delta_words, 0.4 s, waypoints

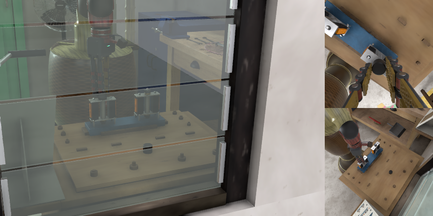R -187 436 1361, 0 100 0, -44 0 -90, 29. Base. Camera 596, 1 34 94, 100 -2 0

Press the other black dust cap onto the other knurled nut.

R up 1 tipaway 0 open 9 B500500499
